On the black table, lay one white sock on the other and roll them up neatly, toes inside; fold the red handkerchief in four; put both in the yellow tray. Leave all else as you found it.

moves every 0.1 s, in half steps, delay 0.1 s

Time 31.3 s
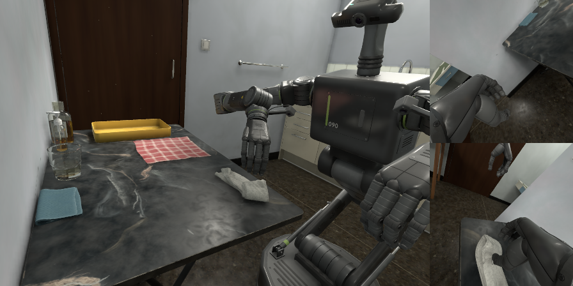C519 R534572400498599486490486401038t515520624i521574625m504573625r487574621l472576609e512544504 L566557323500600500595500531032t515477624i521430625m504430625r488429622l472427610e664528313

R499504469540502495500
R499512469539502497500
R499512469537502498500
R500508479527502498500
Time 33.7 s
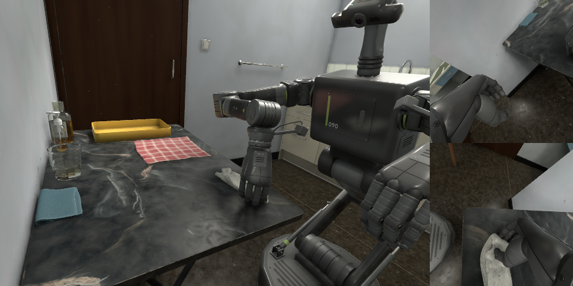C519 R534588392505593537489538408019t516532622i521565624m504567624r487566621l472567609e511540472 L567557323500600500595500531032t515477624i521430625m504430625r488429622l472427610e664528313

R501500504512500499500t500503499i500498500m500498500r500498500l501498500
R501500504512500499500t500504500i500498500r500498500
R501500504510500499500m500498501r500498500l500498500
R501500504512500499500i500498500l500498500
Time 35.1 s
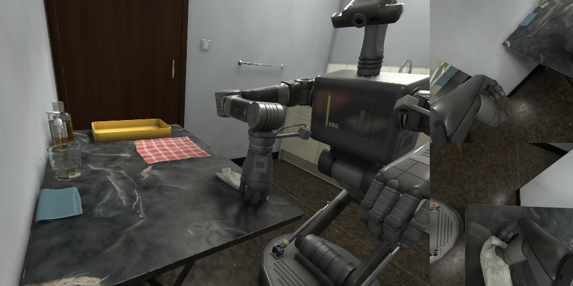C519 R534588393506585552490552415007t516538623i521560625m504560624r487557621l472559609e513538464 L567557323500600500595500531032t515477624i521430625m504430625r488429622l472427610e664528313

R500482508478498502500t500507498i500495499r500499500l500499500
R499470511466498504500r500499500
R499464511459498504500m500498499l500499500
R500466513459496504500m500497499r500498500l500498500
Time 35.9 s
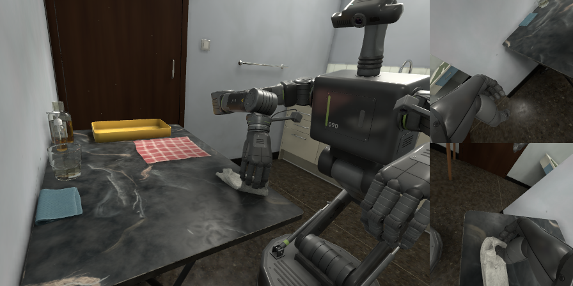C519 R534579395500599512494512401004t516539623i521559625m504559625r487554622l472556609e510541485 L567557323500600500595500531032t515477624i521430625m504430625r488429622l472427610e664528313

R494478523462484499500
R495480524462484499500e513516586
R493484525464482498500e516512585
R493490527465480496500
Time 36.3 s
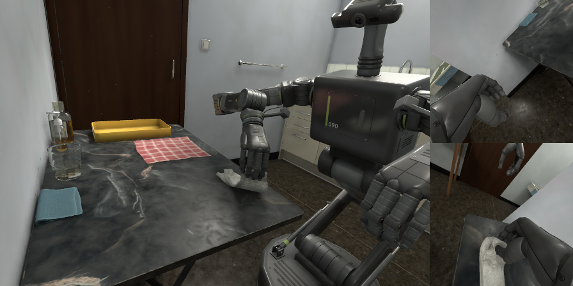C519 R532575398501599487505487401004t516539623i520559625m504558625r487554622l472556609e511544501 L567557323500600500595500531032t515477624i521430625m504430625r488429622l472427610e664528313

R489496528467476495500
R488504531467474495500
R486508531469472494500
R487514533471472492500
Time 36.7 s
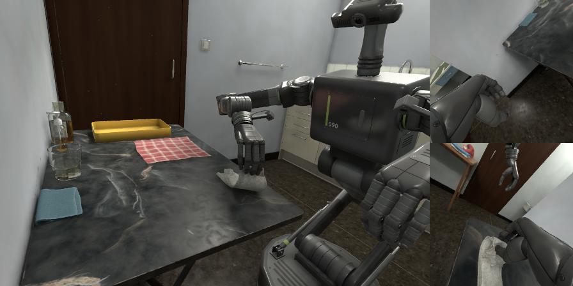C519 R531575403507594467520466408004t516539623i520559625m504558625r487554622l472556609e516547516 L567557323500600500595500531032t515477624i521430625m504430625r488429622l472427610e664528313

R486518531472472491500
R486530531472472489500
R486540529471470488500
R489536526476476490500t500504499i500496499m500499500r500501500l500502500
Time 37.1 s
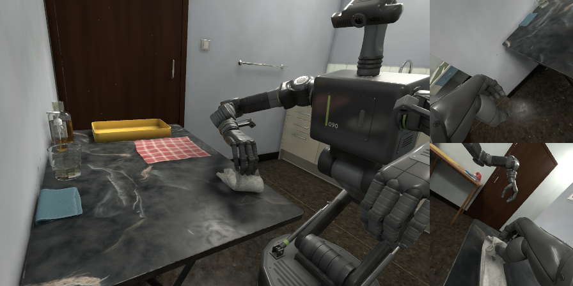C519 R528579408520586452533448421004t516539623i520559625m504558625r487554622l472556609e522554524 L567557324500600500595500531032t515477624i521430625m504430625r488429622l472427610e664528313

R494518516t500496500i500503500m500505500r500508501l499508501
R498502509494496500500t499486501i501511500m500512500r500511500l498514501
Rt499483501i500513500m500513500r500516500l500512500
R501496504t499485501l500511499
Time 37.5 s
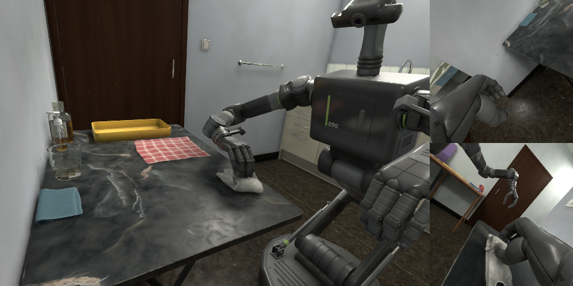C519 R527583411527580447537440429018t515532624i521565625m504566625r487563622l471566610e526561525 L566557324500600500595500531032t515477624i521430625m504430625r488429622l472427610e664528313

R499496504r500508500l502507499
R498494507502500499500t500497500
R498492509502500501500l501502500
R497482511507500504500t500498500i500502500m500502500r500502500l500503500
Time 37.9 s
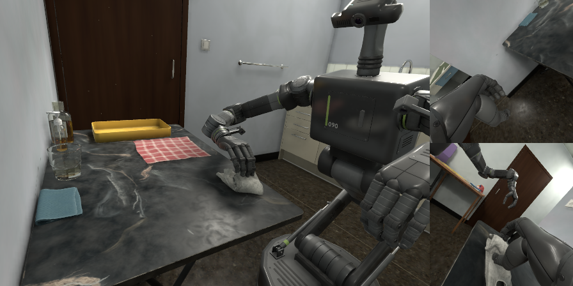C519 R527582411527580447537441429036t515521624i521572625m504572625r487573622l473575609e526560525 L566557324500600500595500531032t515477624i521430625m504430625r488429622l472427610e664528313

R494468514515500508500r500502500
R496456514522502512500t500497500i500503500m500503500r500503500l500503500
R500454508529504514500e469438494
R506460498534508515500e466438483
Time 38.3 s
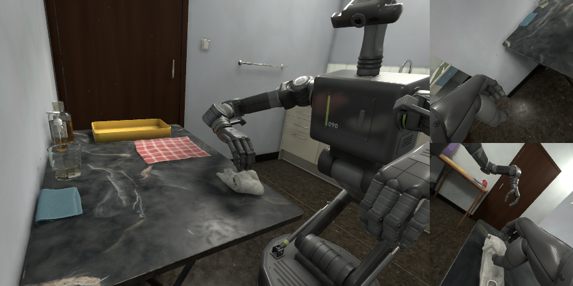C519 R526577414522587456540451422041t515519624i521575625m504575625r487575622l473577609e523555526 L566557324500600500595500531032t515477624i521430625m504430625r488429622l472427610e664528313

R511468486534510517500e465444466
R515474481536512517500
R517478478536512517500
R517484478536514517500
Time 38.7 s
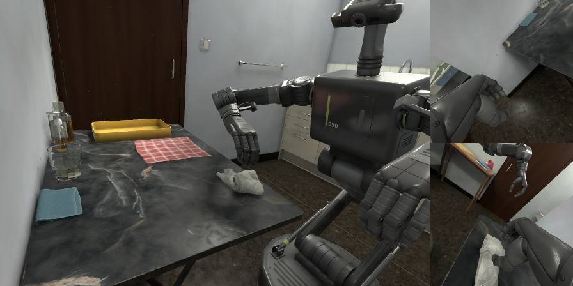C519 R527571412510597477538475411042t515518624i521576625m504575625r487576622l473578609e517544521 L566557324500600500595500531032t515477624i521430625m504430625r488429622l472427610e664528313

R516492477537514514500
R516498477537514514500
R516506477537512512500
R516508477537512512500
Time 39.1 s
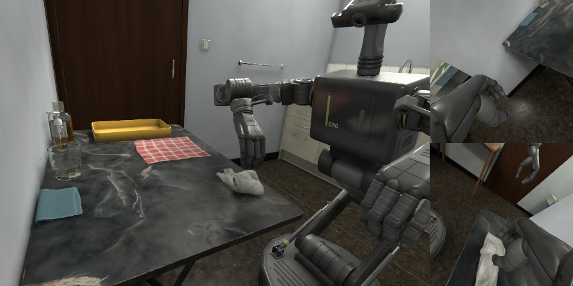C519 R530571408499600501531502405042t515518624i521576625m504575625r487576622l473578609e511536507 L566557323500600500595500531032t515477624i521430625m504430625r488429622l472427610e664528313

R516510477539512512500
R511508482530510510500
R508504491516506506500
hold
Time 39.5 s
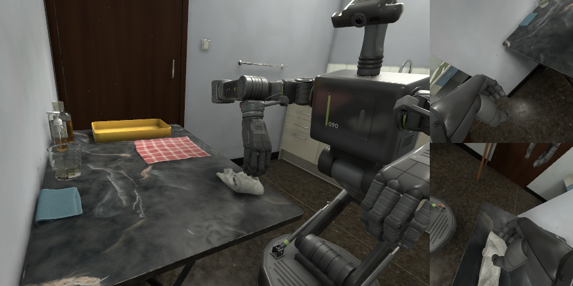C519 R532573405494597524523525406042t515518624i521576625m504575625r487576622l473578609e508531491 L567557323500600500595500531032t515477624i521430625m504430625r488429622l472427610e664528313

hold
hold
R499520490499500498500
R500542477499502498500e502516479
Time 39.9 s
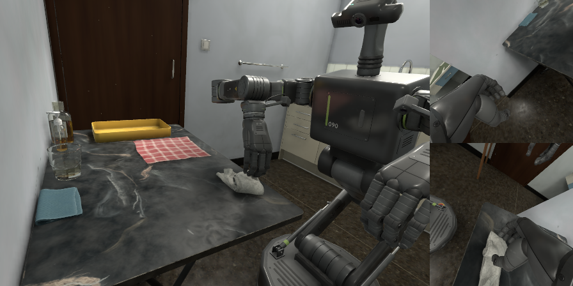C519 R532573405494597525523526406042t515518624i521576625m504575625r487576622l473578609e508531490 L566557324500600500595500531032t515477624i521430625m504430625r488429622l472427610e664528313

R498556473
R500552477500502500500
R498546486
R500538494t500502500i500498500m500498500r500498500l500498500
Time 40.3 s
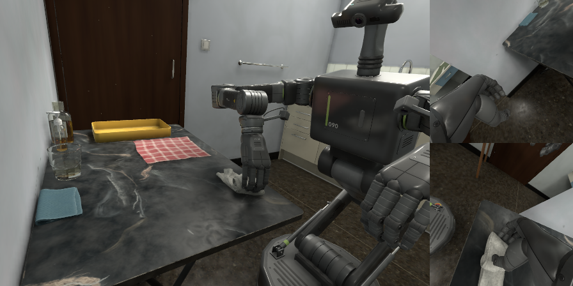C519 R532583400495597525522526406042t515518624i521576625m504575625r487576622l473578609e509534486 L566557323500600500595500531032t515477624i521430625m504430625r488429622l472427610e664528313

R500524500502502501500t501504500i500499500m500499500r500495500l500495500
R501510504507500502500t501509499i500497500m500498500
R499502504509500504500t501512498i500495499m500498499r500496500l500496500
R500502506511500503500t501511498m500497499r500497500l500497500
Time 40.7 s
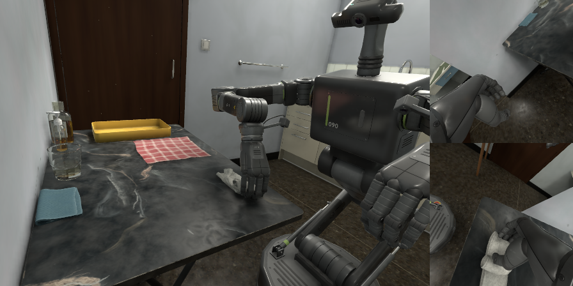C519 R531587399494596528521528407035t515523624i521573625m504574625r487571622l473574609e509537484 L567557324500600500595500531032t515477624i521430625m504430625r488429622l472427610e664528313

R500502506511500503500t500508499i500496500m500497500r500497500l500497500
R500500506511500503500m500497500
R499500504511500503500t500504499i500498500m500497500r500497500l500497500
R501500504511500501500t500505499i500497500m500497500r500497500l500497500
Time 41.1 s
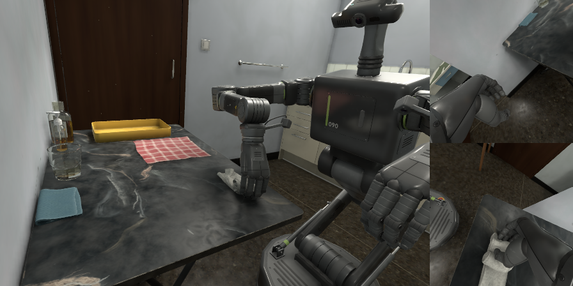C519 R531587400493594535521535409022t516531623i521567624m504570625r487568622l473570609e509536481 L567557323500600500595500531032t515477624i521430625m504430625r488429622l472427610e664528313

R500500506511500501500m500497500r500497500l500497500
R500500506509500504500i500498500
R500500506509500504500t500504500i500498500m500498500r500498500l500498500
R499502504511500503500i500498500m500498500r500498500l500498500
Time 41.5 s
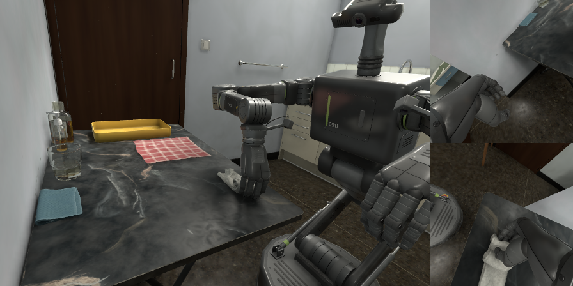C519 R531587401491591541520542411017t515534622i521565624m504567624r487565622l473567609e509534478 L567557323500600500595500531032t515477624i521430625m504430625r488429622l472427610e664528313

R500502506511500503500t500504499i500497500m500498500r500498500l500497500
R500502506511500503500t501504499m500498500r500497500
R500502506511500503500t501505499i500497500m500498500l500498500
R500502506511500501500r500498500l500498500
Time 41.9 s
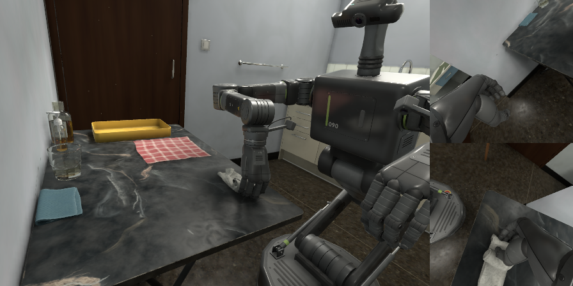C519 R531587401490588547519548414013t515536622i521563624m504564624r487563622l472564609e510533475 L567557323500600500595500531032t515477624i521430625m504430625r488429622l472427610e664528313

Ri500497499m500499500r500498500
Rt500505498i500497499m500498500l500498500
Rr500498500
Rt500505499i500497500
hold
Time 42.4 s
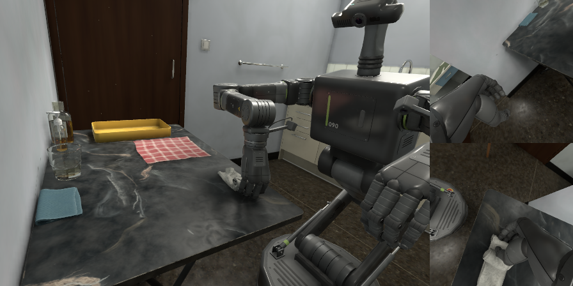C519 R531587401490586550519551416010t515536623i521562625m504562624r487560622l472562609e510533473 L567557323500600500595500531032t515477624i521430625m504430625r488429622l472427610e664528313

hold
Rt501506498i500496499m500498500r500499500l500499500
R500494506494500500500l500498500
R498480509480500495500r500498500
R497468511466498491500
R498462513460498491500e492504579
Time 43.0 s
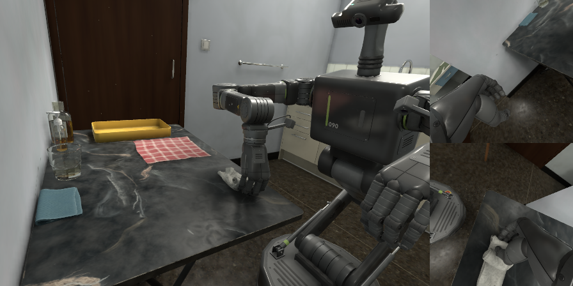C519 R531586402491590543520544412009t516537622i521561625m504562625r487559622l472560609e510533476 L566557323500600500595500531032t515477624i521430625m504430625r488429622l472427610e664528313

R498464513458498491500
R494466516459496489500t500505499
R491470519459494489500
R490472522461492488500
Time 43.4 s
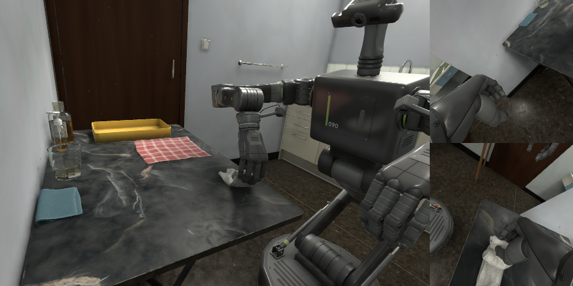C519 R530580403496598517524517405008t516538622i521561625m504562625r487558622l472560609e509535492 L567557324500600500595500531032t515477624i521430625m504430625r488429622l472427610e664528313

R488474524461492488500t500505499i500496499m500498500
R488476524461490488500l500499500
R487480527461490488500t500505498m500497499r500499500
R486486529463488488500t501506498i500495499m500497499
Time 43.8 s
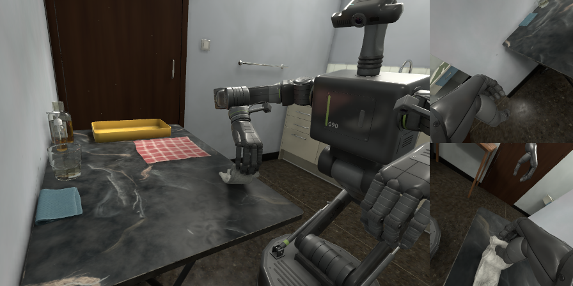C519 R528575406503600491530490405007t515539623i521561625m504561625r487558622l472559609e512540508 L567557323500600500595500531032t515477624i521430625m504430625r488429622l472427610e664528313

R482494532464486485500l500499500
R477502536464484485500
R476512538466482485500r500499500
R474520539466480485500m500497499
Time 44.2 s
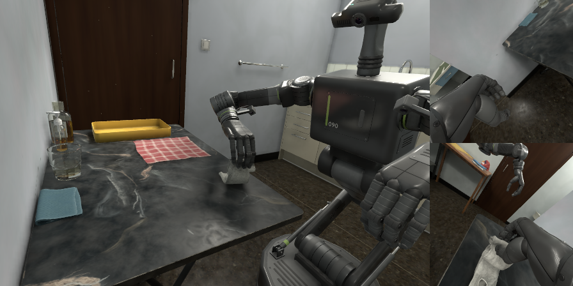C519 R525574412514594468537465414006t516539622i521560625m504561625r487557622l472558609e517545521 L567557324500600500595500531032t515477624i521430625m504430625r488429622l472427610e664528313

R474532539466480485500
R474548539466480483500e529550514
R480546531473484487500t500503499i499497499m500499500r500501500l500501500
R490526517485490492500t499494501i499504500m500505500r500508500l500508501
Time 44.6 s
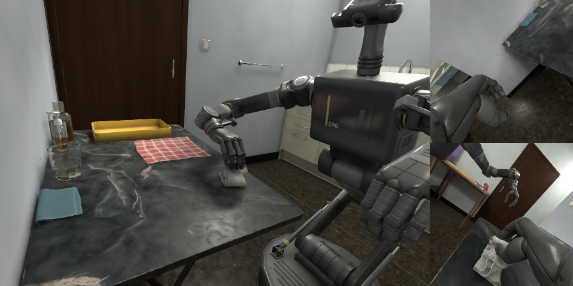C519 R520581418529583452542444429006t516539622i521560625m504560625r487556622l472558609e524554527 L566557324500600500595500531032t515477624i521430625m504430625r488429622l472427610e664528313

R498504507t499484502i500511501m500512501r500511500l498514501
R501498504t499481502i500513500m500513500r500515499l500512500
R499498504t500482501m500510500r500512500l501509499
R499498504t500486500l501507499
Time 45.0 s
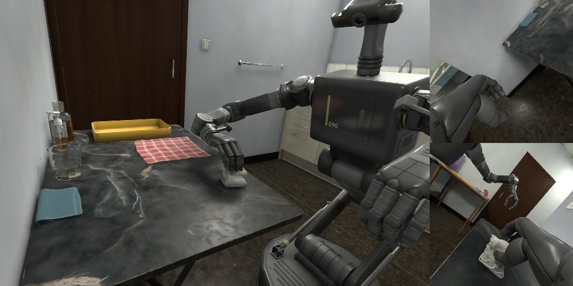C519 R519583420532580449542440432031t515525624i521571626m504572625r487569622l471571610e525557527 L567557324500600500595500531032t515477624i521430625m504430625r488429622l472427610e664528313

R497496505t500489500r500504500
Rl500503500
R499494504
R498490507503500503500t499500500r500498500l500499500
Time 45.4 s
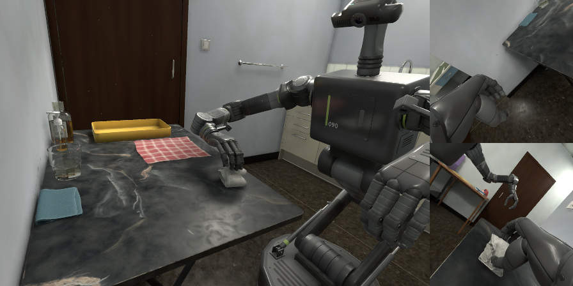C519 R519582420532580449542440432045t515514624i521574625m504575625r487575622l472577609e525557527 L566557324500600500595500531032t515477624i521430625m504430625r488429622l472427610e664528313

R495478512508500506500t499500500r500499500
R494466514515502510500t500502500i500501500m500501500r501500500l500501500
R497458511523502514500t500503500i500502500r500503500l500502500
R501456504528502517500
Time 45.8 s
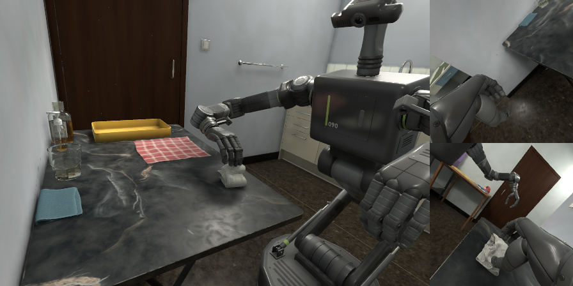C519 R518578422528585455544447428045t515515624i521575625m504575625r488574622l472577609e524554529 L566557324500600500595500531032t515477624i521430625m504430625r488429622l472427610e664528313

R508460493532504518500
R512468484533506520500
R517476478533506520500t500501500
R520480475533506520500
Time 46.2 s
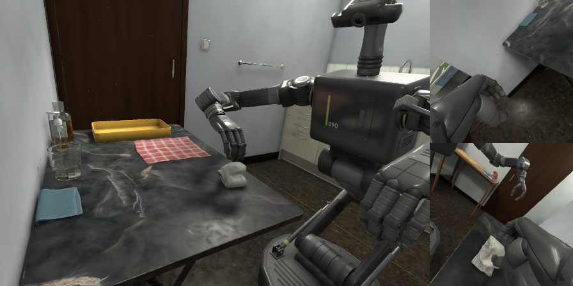C519 R518572421516595473548469418044t515517624i521576625m504576625r487577622l472578609e520545526 L566557324500600500595500531032t515477624i521430625m504430625r488429622l472427610e664528313

R520484475535508519500e468460447
R519492473535508519500e468460441
R520500475535508519500
R520506475534506517500
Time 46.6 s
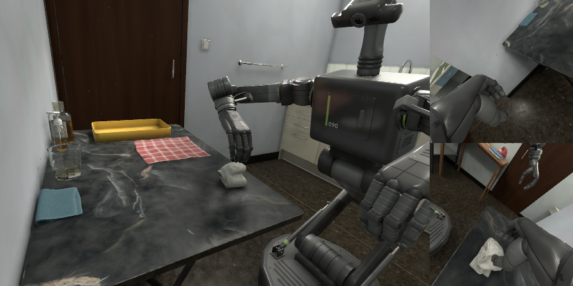C519 R521570417503600496546495411043t515518624i521576625m504576625r487577622l472578609e514538516 L566557324500600500595500531032t515477624i521430625m504430625r488429622l472427610e664528313

R518508476534506517500
R517510474534506517500
R515508479529506514500
hold
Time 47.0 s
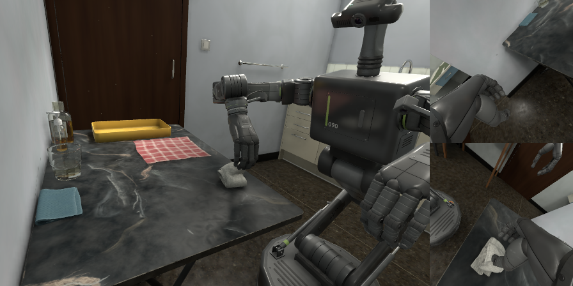C519 R524572413492598519541521411043t515518624i521576625m504576625r487577622l472578609e509533502 L566557324500600500595500531032t515477624i521430625m504430625r488429622l472427610e664528313

hold
hold
hold
R494474508491504496500t500503500i500498500m500497500r500497500l500497500
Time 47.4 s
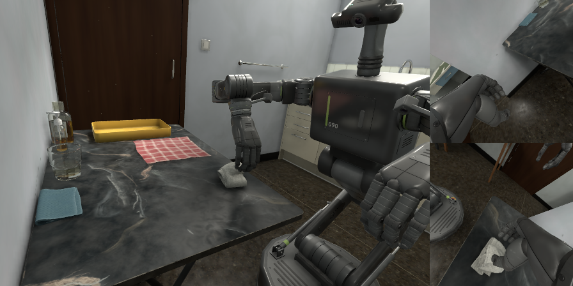C519 R525573412490597523540525412043t515518624i521576625m504576625r487577622l472578609e509532497 L567557324500600500595500531032t515477624i521430625m504430625r488429622l472427610e664528313

R486450515484510494500t500505500i500495500m500495500r500495500l500495500
R472448525481520493500r500495500
R463464532482526495500t500501500i500499500m501500500
R457480538484530496500t500504500i500499500m500499500
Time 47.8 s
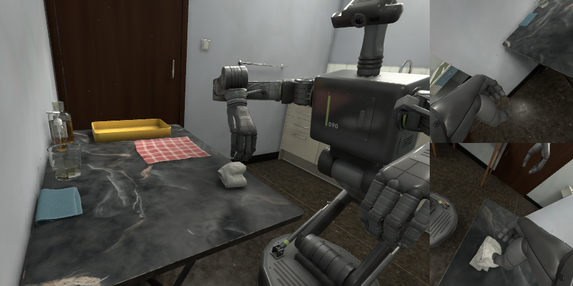C519 R521565415495599515532516407034t515522624i521572625m504571625r487572622l472573609e509531503 L567557323500600500595500531032t515477624i521430625m504430625r488429622l472427610e664528313

R453486539487534498500t500501500i500499500
R453488539487534498500t500502500
R452488537487534498500t500506499i500496500m500497500e521494565
R452490537487534500500t499500500i500499500m500499500
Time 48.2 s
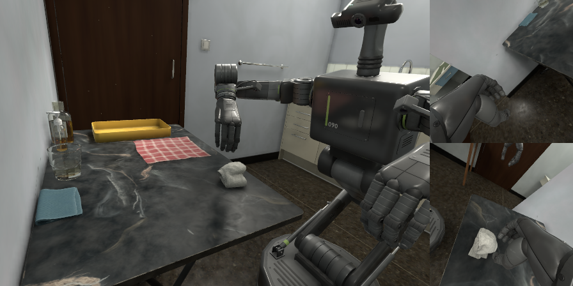C519 R513563421499600506512506401032t515523624i521571625m504571625r487571622l472573609e513531516 L566557324500600500595500531032t515477624i521430625m504430625r488429622l472427610e664528313

R451490539488534501500t500499500
R453488539486534502500m500501500
R456488536488532501500
R474494524492520500500
